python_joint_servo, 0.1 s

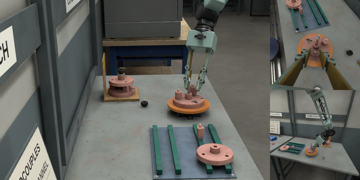R joints 48 58 89 39 54 39, 691 -485 111, 24 49 -84, 90 -44 0, 37. Torso joints 280. Base. Camera 943 1118 683, 0 -94 -35, -100 0 -2
arm.servo_j([0.843, 1.011, 1.546, 0.673, 0.945, 0.685])
arm.gripper.move(0.037)
torso.move(0.280)
base.move(0.000, 0.000, 0.000)

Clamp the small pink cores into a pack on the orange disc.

arm.servo_j([0.843, 1.016, 1.548, 0.676, 0.939, 0.680])
arm.gripper.move(0.027)
